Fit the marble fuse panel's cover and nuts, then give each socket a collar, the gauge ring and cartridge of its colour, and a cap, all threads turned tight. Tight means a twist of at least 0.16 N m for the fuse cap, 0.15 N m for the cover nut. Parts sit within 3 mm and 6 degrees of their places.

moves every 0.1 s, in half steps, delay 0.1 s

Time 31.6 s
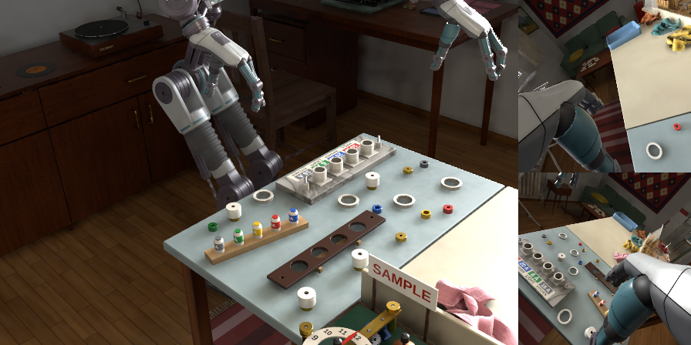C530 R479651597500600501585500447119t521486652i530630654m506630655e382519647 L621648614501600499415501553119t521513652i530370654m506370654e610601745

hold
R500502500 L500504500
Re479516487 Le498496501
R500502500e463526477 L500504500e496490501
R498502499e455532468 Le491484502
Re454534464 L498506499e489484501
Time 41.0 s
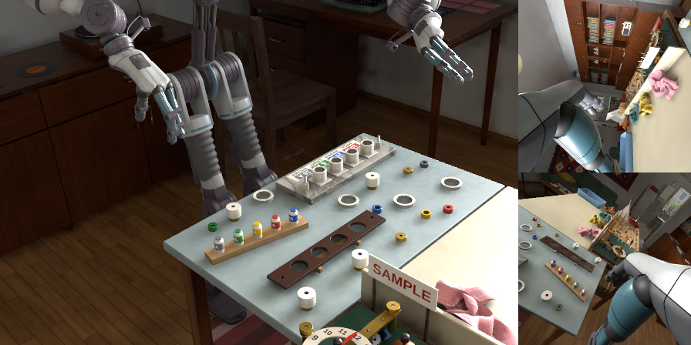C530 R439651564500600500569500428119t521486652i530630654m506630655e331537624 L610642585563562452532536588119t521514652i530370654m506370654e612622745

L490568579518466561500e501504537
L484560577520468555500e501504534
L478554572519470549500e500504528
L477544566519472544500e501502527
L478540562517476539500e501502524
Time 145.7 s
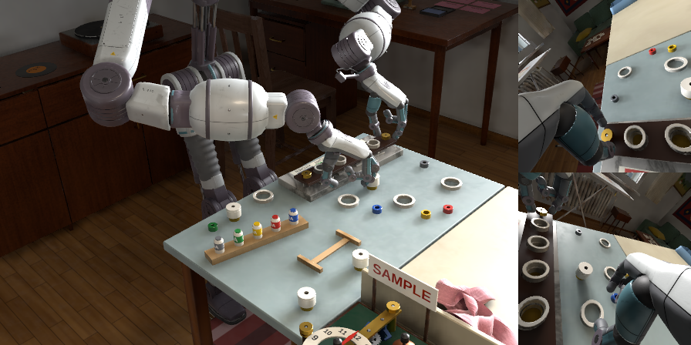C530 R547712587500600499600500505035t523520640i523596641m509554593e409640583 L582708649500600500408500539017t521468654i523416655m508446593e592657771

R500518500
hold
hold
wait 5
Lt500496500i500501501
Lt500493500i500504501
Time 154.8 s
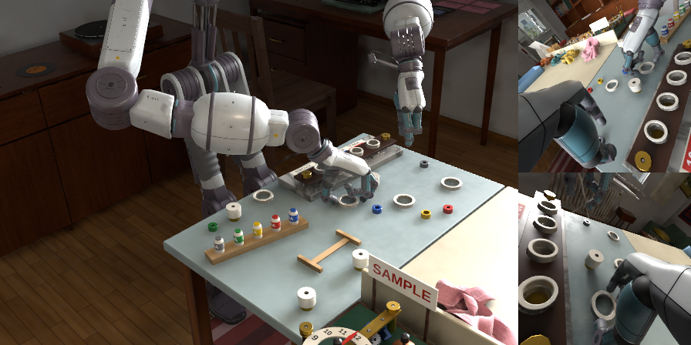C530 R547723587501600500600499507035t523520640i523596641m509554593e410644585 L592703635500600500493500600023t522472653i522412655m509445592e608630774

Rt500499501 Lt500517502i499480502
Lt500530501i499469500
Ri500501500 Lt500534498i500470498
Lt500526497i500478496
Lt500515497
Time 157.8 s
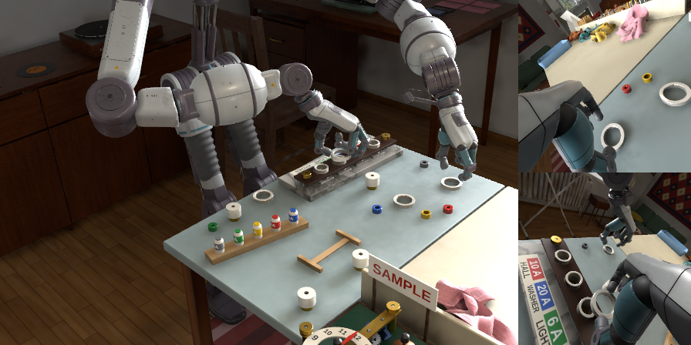C530 R545706617501600500596499473030t524523637i524592636m509556579e408652591 L618715603500600500460500592034t523480643i523406642m509445592e603640741

R498514522 Lt500500498
R499514507
hold
hold
R500500500
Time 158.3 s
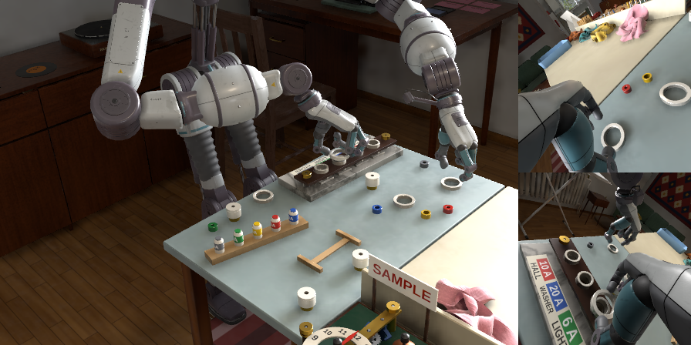C530 R545708621500600500596500472030t524523637i524592636m509556579e409656594 L618715603500600500460500592035t523480640i523404642m509445593e603640741

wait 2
R499504502
R497508500
R498510499
R498510499
R500510500
R500510500
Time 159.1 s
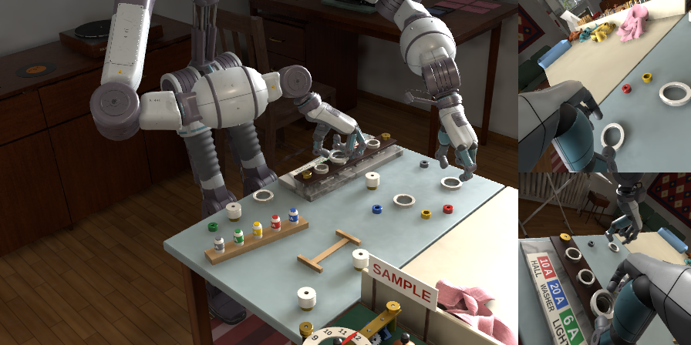C530 R544710621500600500596500472030t524523637i524592636m509556579e408656594 L618715603500600500460500592035t523480640i523404642m509445593e603640741

R500508500
R500508500
R500510500
R500510500
hold
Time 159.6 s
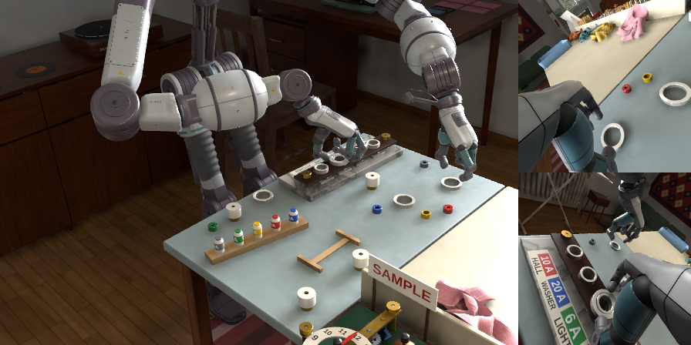C530 R544713621500600500596500472030t524523637i524592636m509556579e408657595 L618715603500600500460500592035t523480640i523404642m509445593e603640741

R500500500
hold
hold
hold
hold
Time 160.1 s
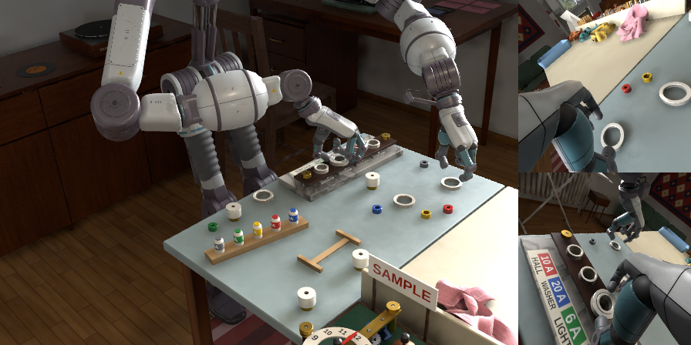C530 R544713621500600500596500472031t524523636i524592636m509556579e408657595 L618715603500600500460500592035t523480640i523404642m509445593e603640741

hold
L500514497
L499530494500498500500
L498536496
L500528497
L501520498
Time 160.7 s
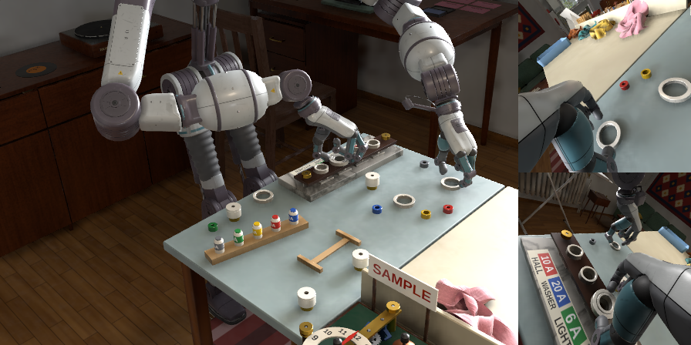C530 R544713621500600500596500472030t524523636i524592636m509556579e408657595 L618720602500600500460500592035t523480640i523404642m509445593e601643740

L500514500
hold
hold
Rt500503499i500498500 L500508500t501497494i501503494
Rt500499500i500499500 Lt501495493i501505493
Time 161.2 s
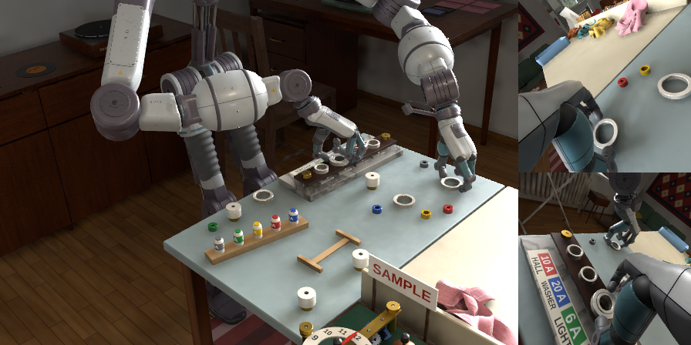C530 R544713621500600500596500472030t524523636i524592636m509556579e408657595 L618723602500600500460500592035t523480640i523404642m509445593e601644739

Rt500499501i500500501
Rt499499502i500501502 L500500500t500500502i500500501
Rt499499503i499501503 Lt500499504i500503502m500500498
Rt498499503i499501504 Lt500497503i501505501m500501496
Rt498499503i499501503 Lt500495500
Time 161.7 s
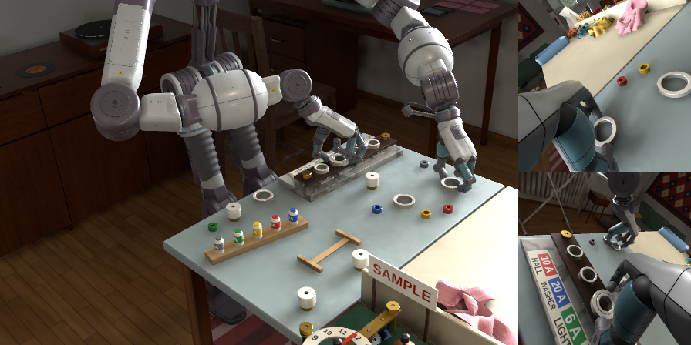C530 R544712621500600500596500472032t523522638i524594639m509556579e408657595 L617724602500600500460500592031t524477636i524406637m509445593e600644739

Rt497499503i499502503 Lt500495498i500505498m500500496
Rt498499502 Li500505498m500500496
Rt498498502 Lm500500496
Rt499497502 Lm500500496
R500506497t500496503
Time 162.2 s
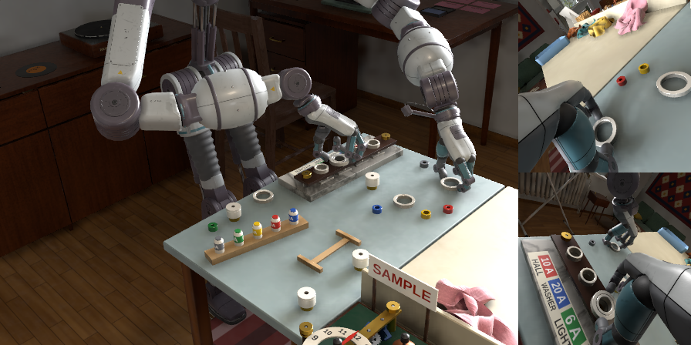C530 R544712621500600500596500472032t521522640i523594642m509556579e408657595 L617724602500600500460500592029t523477636i524408637m509446586e600644739

R498494496t501495502i500502500 L501494498m500500496
R492480494 L500488500
R473464486501502498500t502497500i500500499 L496478505m500500496
R446458477501504498500t501501498m500499506 L484472513
R421474467500506500500m500498509 L462468531
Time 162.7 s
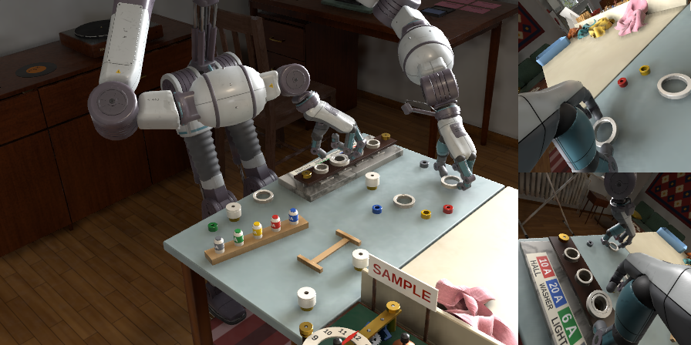C530 R542707619500600500596500471038t522518642i523596642m509556579e406655593 L617722603500600500460500591029t523477636i524408637m509446581e601644740

R405492459500508500500i500501500m500498509 L441470547m500498499e511494553
R399500456500510500500m500500507 L431472560e509494562
R400500455500510500500t500500499m500501505 L424474565e505498563
R400502455500510500500 L422476568e501500562
R400504455500510500500m500500502 L419478568e501500560
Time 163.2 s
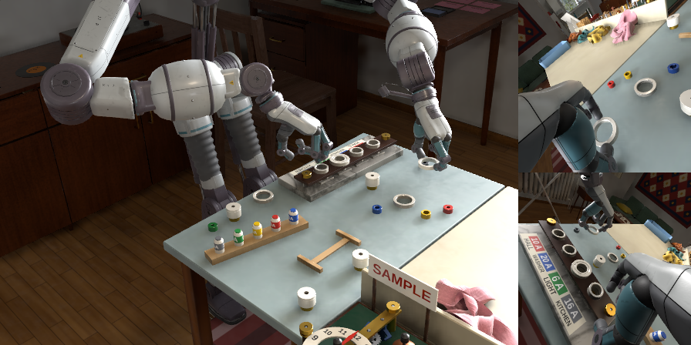C530 R518704609501600500593499464035t523520640i523596641m509554591e380641592 L602714615501600499459501591030t523477636i524408637m509444579e603642754

R404508456500510500500 L420474567
R409520460502510501500 L420476567
R436538471502508501500 L424478565
R464552484e484490507 L429482559e497496542
R487548494499502502500e499508504 L445494548
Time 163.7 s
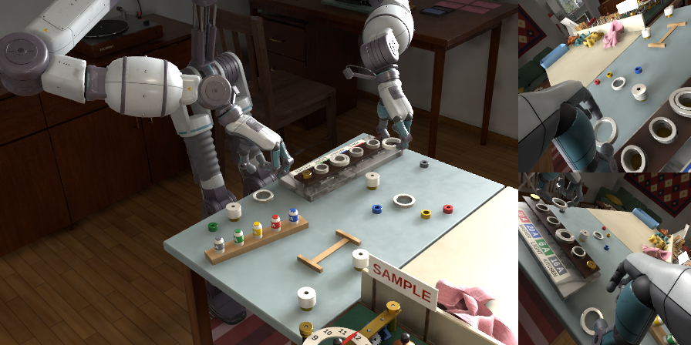C530 R494708598501600500590499456035t523520640i523596641m509554593e359623594 L581707633501600498459502591030t523477636i524408637m509444579e602643770

R500530497 L459502534
R501516498 L478510518
L491512505
L499510502
hold
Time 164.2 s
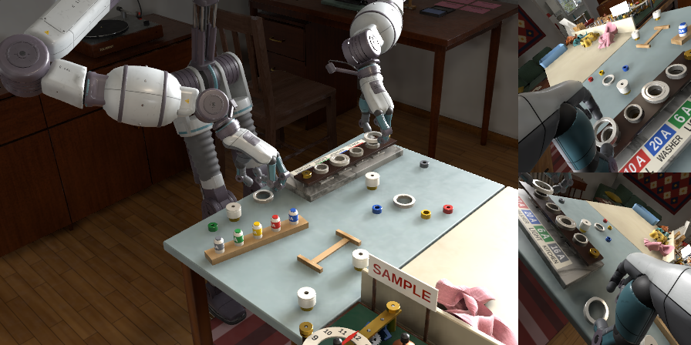C530 R492716597501600500589499455035t523520640i523596641m509554593e359625595 L572708641501600499459501591030t523477636i524408637m509444579e601644775

hold
hold
L500502500
L498506499
L498510499
L500510500
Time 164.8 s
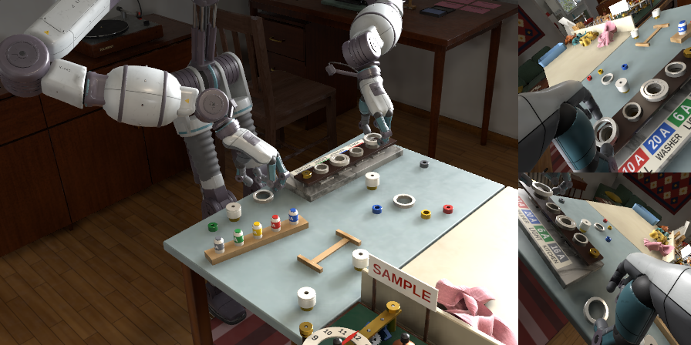C530 R492716597501600500589499455035t523520640i523596641m509554593e359625595 L572709641500600499460501591030t523477636i524408637m509444579e601644775

L500510500
L499510502
L499510502
L500510500
L500510500
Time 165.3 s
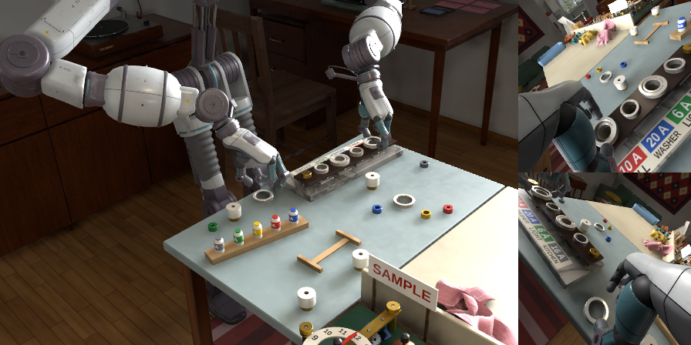C530 R492716597501600500589499455035t523520640i523596641m509554593e359625595 L572712641500600499460501591030t523477636i524408637m509444579e600645775

L502510501
L502508501
L500500500
hold
hold
hold
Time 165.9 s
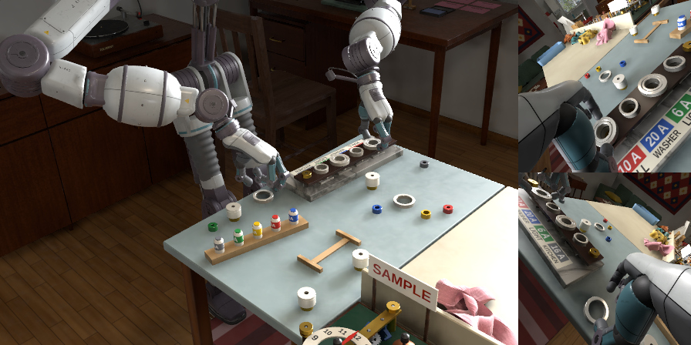C530 R492716597501600500589499455035t523520640i523596641m509554593e359625595 L572713641500600499460501591030t523477636i524408637m509444579e599646775

hold
hold
R500514500
R500528500
R499534502 Lt501495499i500503499
R500528500
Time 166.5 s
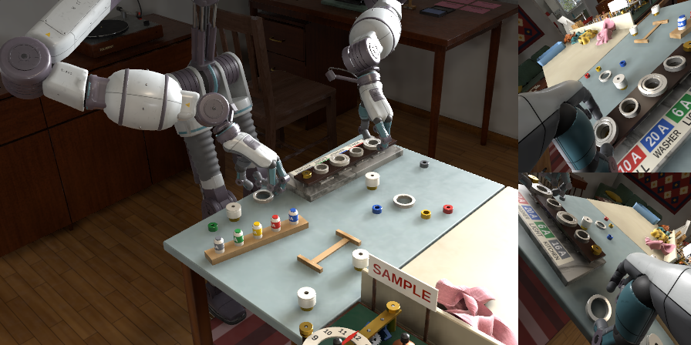C530 R492719597501600500589499455035t523520640i523596641m509554593e360626596 L572713641500600499460501591030t523477636i524408637m509444579e599646775

R502520501
R500514500
R500508500
hold
hold
R500506500t501504494i501497494 Lt500498499i500502499
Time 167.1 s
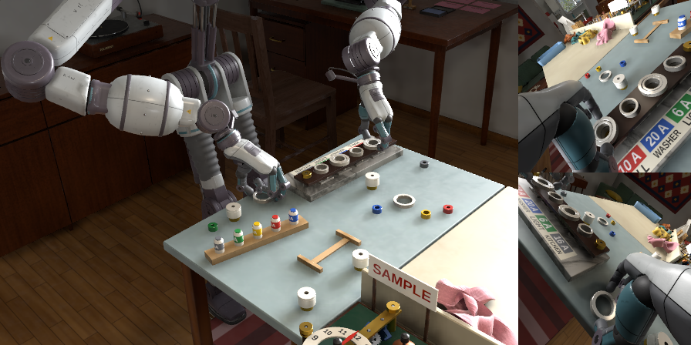C530 R492723597501600500589499455035t523520640i523596641m509554593e360629597 L572713641500600499460501591030t524476636i524407637m509444579e599646776

R500510500t501505494i501495494 Lt500501500i500501500
Rt501505495i501495495 Lt500501501i500500501
Rt500500502i500499501 Lt499500502i500499503
Rt500501503i500497501m500500499 Lt499501503i499499503
Rt500503502i501495500m500499496 Lt498500503i499498504
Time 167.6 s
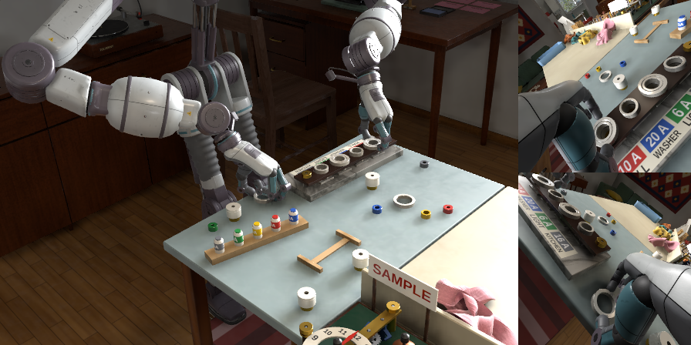C530 R492724597501600500589499455030t524523635i524594636m509554593e361630597 L572713641500600499460501591032t523478637i524406638m509444579e599646775

Rt500505500 Li499499502
Ri501495498m500500496 Lt497501502
Rt500505498m500500496 Lt497502502
Rm500500496
Rm500500496 Lt499503503
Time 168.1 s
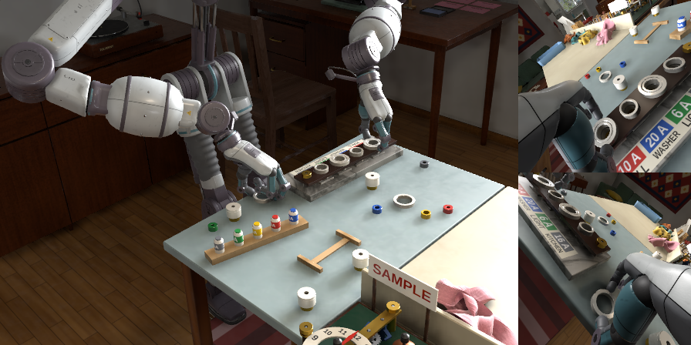C530 R492724597501600500589499455029t523523637i524593637m509554587e361630597 L572712641500600499460501591032t521477639i523404642m509444579e599646775

L504504501t500504503
R500496500t501504500m500500496 L503492500t501505503
R501488498 L504480495
R501474498 L506468474498504499500t502502500m500500501
R503462500t500505499m500501498 L512466448500508500500t501499499m500501506
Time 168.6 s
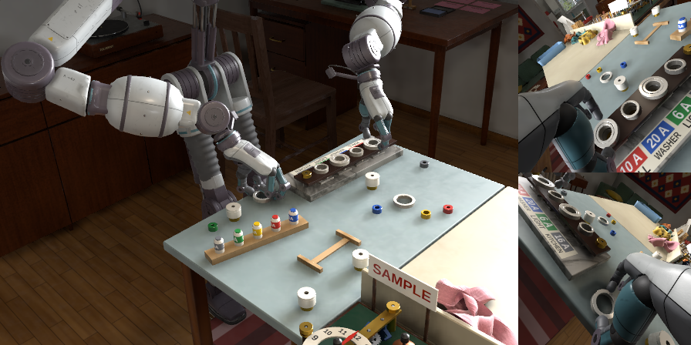C530 R492723597501600500589499455030t524523636i524592637m509554582e360629597 L572710641500600500459500591036t522481642i523404642m509444579e600645775

R510444503 L515482422500514500500t501499498i500499500m500500507
R528430507 L519502404500518500500m500500507e507498418
R557440518m500501499 L519512397500520500500m500500507e505496411
R585462528 L522514397499520502500m500501506e501496410
R599480534 L522514397499520502500m500501505e497496412
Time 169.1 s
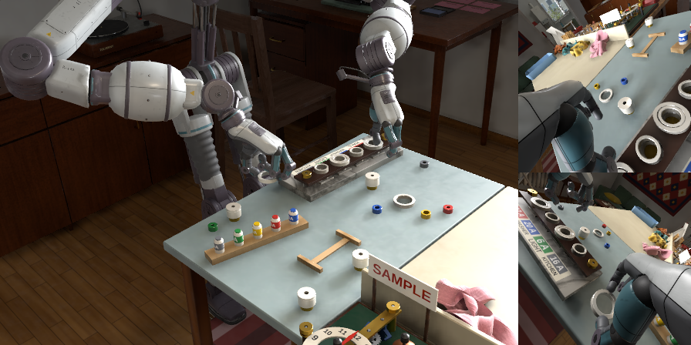C530 R498709599501600499589499455030t523523636i524592637m509555580e363628594 L576707620500600500472500596036t523480640i523404641m509444587e602644756

R600488535 L521514398497520500500e493494410
R599492534e599568495 L521514398498520499500m500500502
R591494530 L520514403498518499500
R572500525 L517516419497514500500
R550510518 L512520440
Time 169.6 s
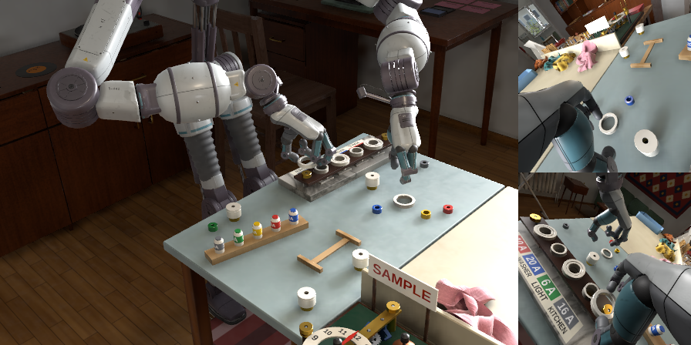C530 R525705608500600500590499455030t523523636i524592637m509555579e388647593 L582711593500600501490499600035t523480640i523404641m509445593e600642731

R525514510 L506522467498502499500
R507512503 L501518486
R500508503500498500500 L500512497
R499504502
R500500500500500500500
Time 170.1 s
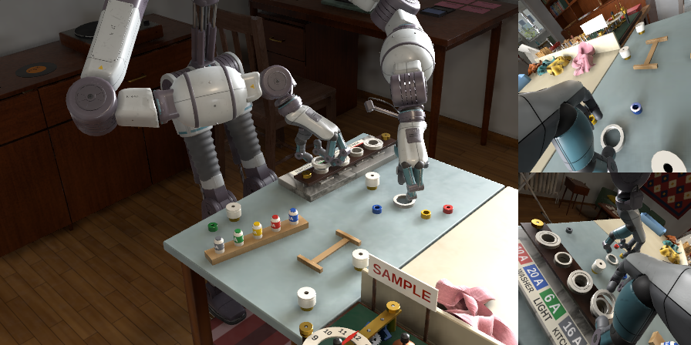C530 R532708611500600500590500456030t523523636i524592637m509555579e395652594 L583715584500600500494500600036t523480640i523404641m509445593e597643723

hold
hold
hold
R498502499
R498506499
R498510499t501505498i500496499
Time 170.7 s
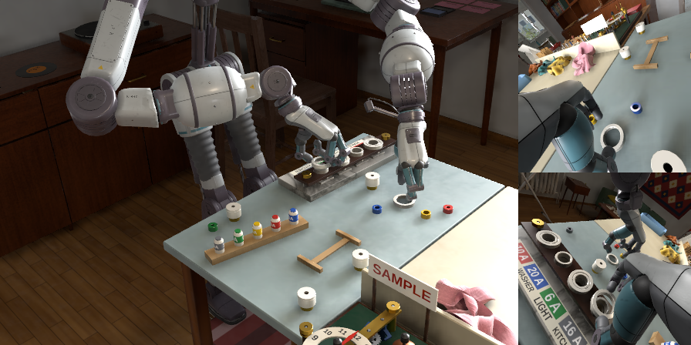C530 R531708610500600500590500456030t523523636i524592637m509555579e395652594 L583715584500600500493500600036t523480640i523404641m509445593e597643723

R498512499
R500510500
R500510500
R500510500
R500510500
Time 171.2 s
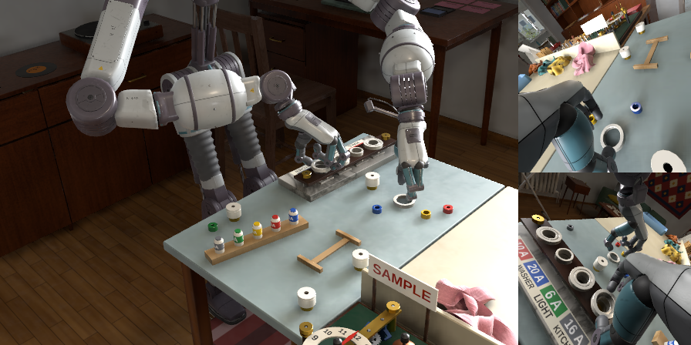C530 R531711610500600500590500456030t524524635i524593637m509555579e395653595 L583715584500600500493500600036t523480640i523404641m509445593e597643723

R500510500
R500510500
R500508500
hold
R500500500 L500500500
hold
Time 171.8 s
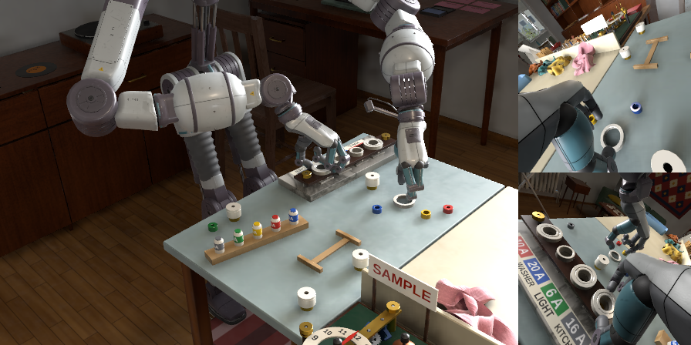C530 R531713610501600500590499456030t524523635i524593636m509555579e395654596 L583715584500600500493500600036t523480640i523404641m509445593e597643723

hold
hold
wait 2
L501516498
L500530497
L500536497
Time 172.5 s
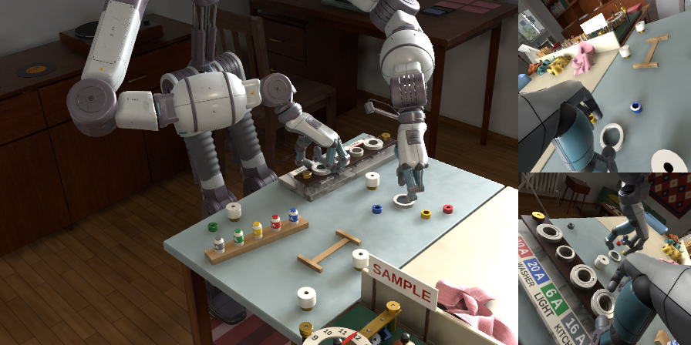C530 R531713610500600500590500456030t524523635i524593636m509555579e395654596 L583717584500600500493500600036t523480640i523404641m509445593e596643723

L501530498
L500522500
L500514500
L501506498
L500506500
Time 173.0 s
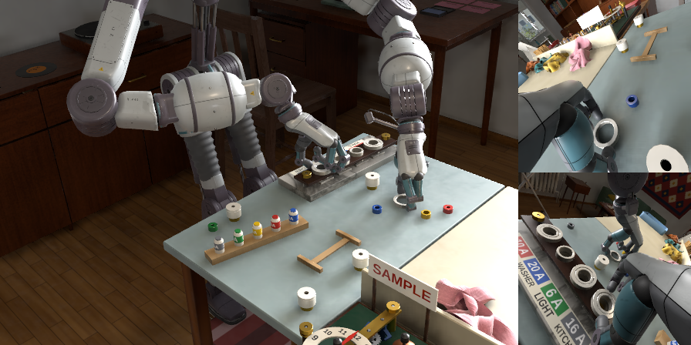C530 R531713610500600500590499456030t524524635i524593636m509555579e395654596 L583723584500600500493500600036t523481640i523404641m509445593e594646722

hold
hold
Rt500502500i500498500 L500508500t501496494i501503494
Rt500501500i500499500 L500510500t501495494i501505494
Rt500499501i500501501 Lt501495495i501505495
Rt499500501i500501502 Lt500500502i500501501
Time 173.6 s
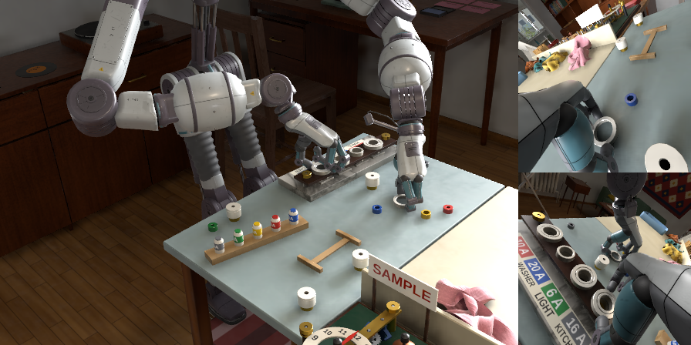C530 R531713610500600500590500456031t524523635i524593636m509555579e395654596 L583724584500600500493500600031t524477635i524406636m509445593e594646722

Rt497499503i499501503 Lt499499503i500503501m500500498
Rt499499504i499502504 Lt500497502i501505500m500501496
Rt499499503i499502504 Lt500495500
R498506499t498499503i499503504 Lt501495498i501505498m500500496
Ri500501501 Lm500500496
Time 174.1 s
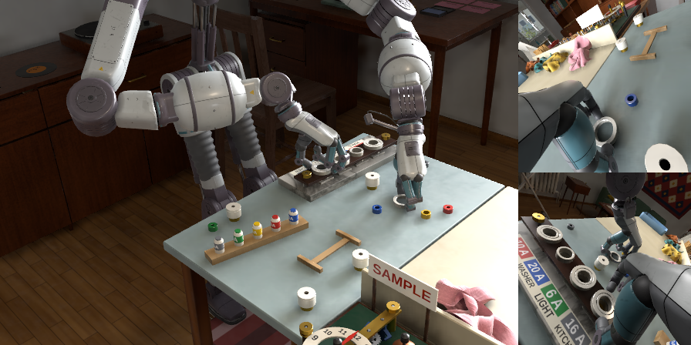C530 R531712611500600500590499456033t522522638i523596641m509555579e395653595 L583724584500600500493500600030t523477637i524407637m509446589e594646722

Lm500500496
Rt498497502i500499499 Lm500500496
R498506499t499496502 Lm500500496
R497494497t501495503 L501496498
R494478495t502495502 L501490498m500500496
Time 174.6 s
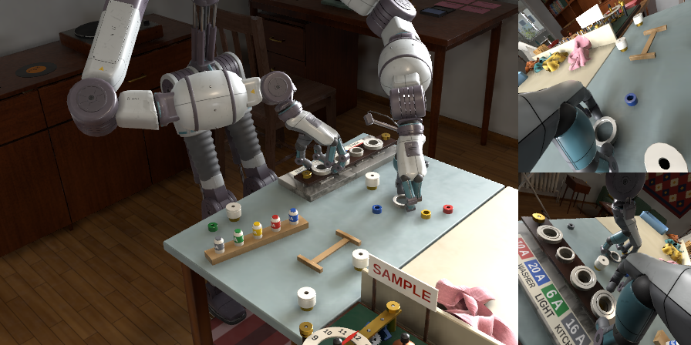C530 R531712611500600500590500456033t520523640i523596642m509555579e395653595 L583724584500600500493500600030t524477636i524408637m509446583e594646722

R475466483m500500501 L501476498
R453464469t501500499m500499506 L497464503
R430482456i500501500m500500507 L490450518500498500500m500499498
R416500445t500501499m500500507 L479442535500496500500e524482537
R410508440m500500507 L469452560500492500500e523490557
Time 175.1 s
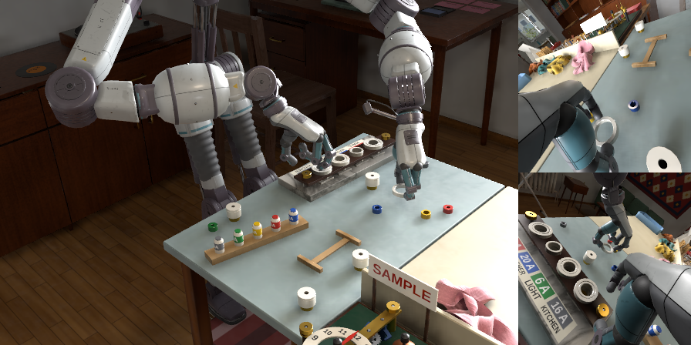C530 R520706603500600499590500456036t523519641i523596641m509555585e385645593 L582715586500600499492501600030t524477636i524408637m509445579e596644724

R410508443m500499506 L459470580502490501500e517504571
R410510443m500499505 L453486593502490501500e511512578
R411510441m500500503 L452488595502490501500e508512579
R411508438 L454486592502490501500e505508576
R410512442 L452490590502490501500e502508571
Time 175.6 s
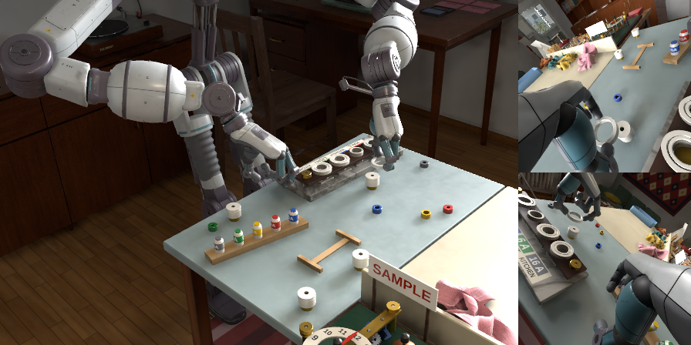C530 R496708587500600500590499456035t523520640i523596641m509554593e362624593 L571708608501600499483501599030t524477636i524408637m509445579e600645743

R410510440 L454490589502490501500
R410510440 L456494583503492500500
R411510441 L465502565503496500500
R415510443 L478510544
R428514452 L488516524
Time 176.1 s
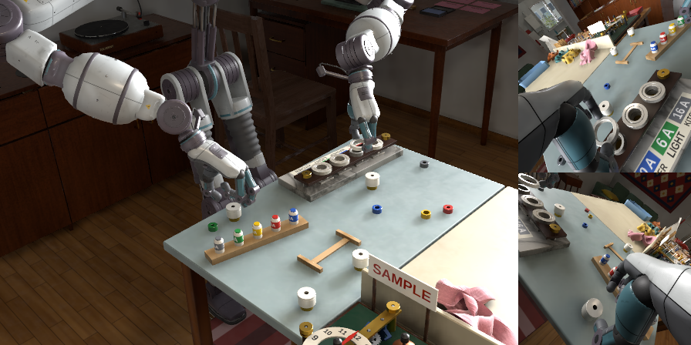C530 R472710571500600500590499456036t523520640i523596641m509554593e349603595 L561706629501600499476501597030t524477636i524408637m509445579e600647761

R445518463 L497516507502500501500
R469522478 L500512500
R488520490
R496514499
hold
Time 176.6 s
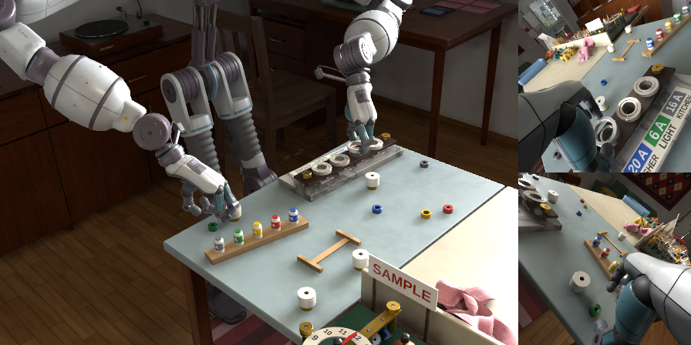C530 R461715564500600500590500456036t523520640i523596641m509554593e346596596 L560709630500600500476500597030t524477636i524408637m509445579e599648763

hold
hold
L499502502
L497506503
L497508503
L500510503
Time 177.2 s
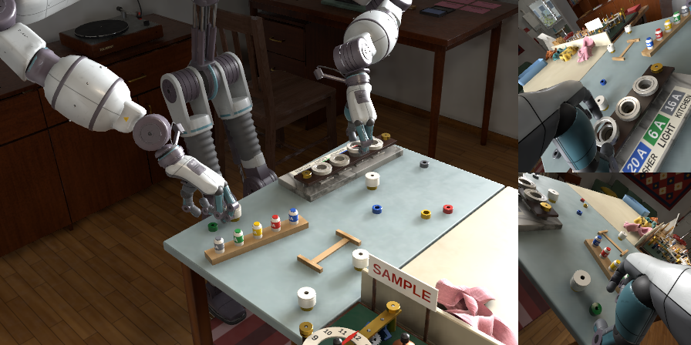C530 R461715564500600500590500456036t523520640i523596641m509554593e346596596 L559709631500600500476500597030t524477636i524408637m509445579e599648764

L499510502
L500510500
L500508500
L500510500
L500510500e501498498
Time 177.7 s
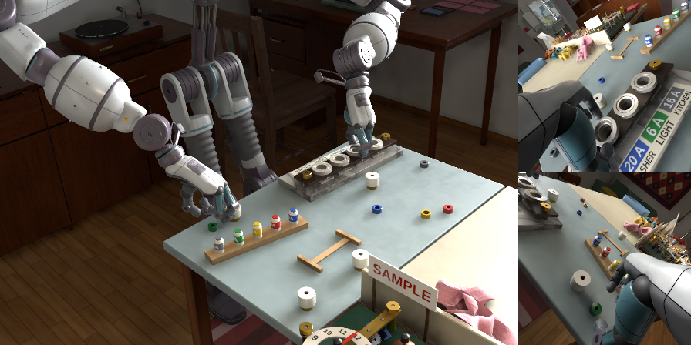C530 R461715564500600500590500456036t523520640i523596641m509554593e346596596 L559712631500600500476500597030t524477636i524408637m509445579e598649764

L500510500
L500506500
L500506500
R500500500 L500500500
hold
hold
